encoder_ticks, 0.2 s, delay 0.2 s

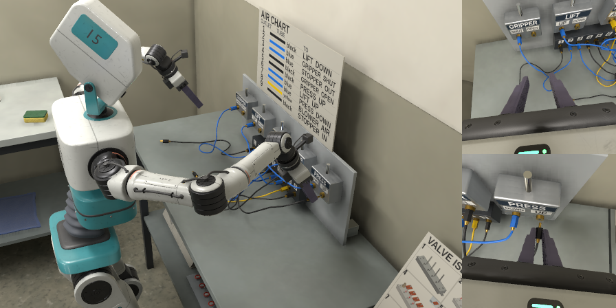R joints 106 54 -101 86 -97 67 35, 638 -340 1034, 50 0 -86, -1 -100 0, 14. L joints 123 68 -98 126 -96 83 58, 477 278 1117, 58 0 -82, -1 -100 -1, 46. Torso joints 365. Base. Camera -124 -1472 2010, 34 78 -52, 92 -39 1
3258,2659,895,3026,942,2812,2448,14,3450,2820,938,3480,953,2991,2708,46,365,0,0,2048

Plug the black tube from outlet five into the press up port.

3256,2655,898,3016,950,2811,2430,0,3450,2820,938,3480,953,2991,2708,46,365,0,0,2048
